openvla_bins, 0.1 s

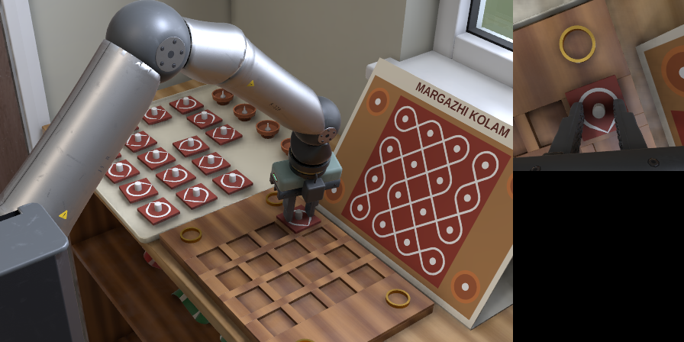R 76 72 1335, -8 67 73, 94 -19 28, 31. Camera 851, 0 -83 -56

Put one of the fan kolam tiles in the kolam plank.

127 122 125 128 128 128 71
